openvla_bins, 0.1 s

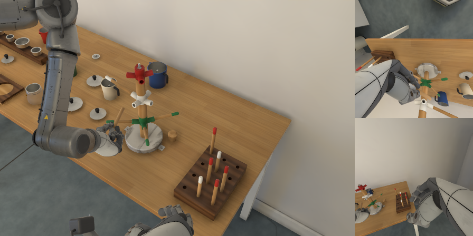R -43 180 572, -28 10 96, 92 -26 30, 30, tips 15 28 134, 25 73 136, 7 74 135, -11 43 72. L -203 34 1052, 13 -56 82, -44 -77 -46, 1, tips 17 -39 134, 26 -56 135, 6 -57 135, -11 -46 60. Base. Camera 1026, 3 -69 -72

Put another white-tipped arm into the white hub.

128 128 128 128 128 128 74 128 128 128 128 128 128 128 128 128 128 128 128 126 128 130 138 130 145 0 128 128 128 128 128 128 128 128 128 128 128 128 128 128 128
